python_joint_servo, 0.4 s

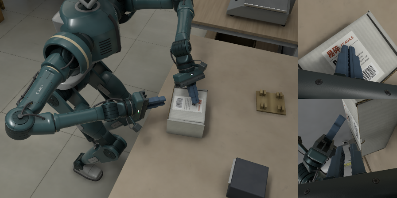R joints 35 87 -56 135 -67 -6 56, 424 -180 118, 69 71 -14, -17 -4 -99, 13. L joints 102 6 -99 84 -102 58 48, 540 -114 107, 46 -34 -82, -60 -80 0, 1. Torso joints 246. Base. Camera 688 -973 1001, -26 64 -72, 92 38 1
right.servo_j([0.604, 1.514, -0.976, 2.364, -1.165, -0.102, 0.971])
right.gripper.move(0.013)
left.servo_j([1.785, 0.110, -1.726, 1.468, -1.789, 1.014, 0.839])
left.gripper.move(0.001)
torso.move(0.246)
base.move(0.000, 0.000, 0.000)

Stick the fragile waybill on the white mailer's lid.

right.servo_j([0.506, 1.695, -0.884, 2.376, -2.014, -0.197, 1.899])
left.servo_j([1.797, 0.114, -1.728, 1.540, -1.817, 1.030, 0.915])
left.gripper.move(0.005)
